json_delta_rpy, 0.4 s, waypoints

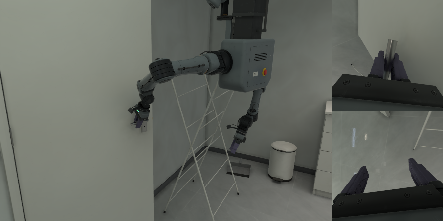R 100 -101 770, 17 39 -91, 58 -78 -23, 94. L 412 452 1006, 45 -1 -89, 87 -19 45, 20. Base. Camera -829 1401 1555, 69 -66 -29, -69 -72 0

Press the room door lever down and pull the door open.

{"right": {"position": {"x": -0.4, "y": 0.2, "z": -0.1}}, "left": {"position": {"x": -135.6, "y": 55.7, "z": 3.1}, "rotation": {"roll": 1.4, "pitch": -0.1, "yaw": -11.8}, "grip": 0.00}, "base": {"forward": -0.1, "left": 0.0, "turn_left": 0.0}}
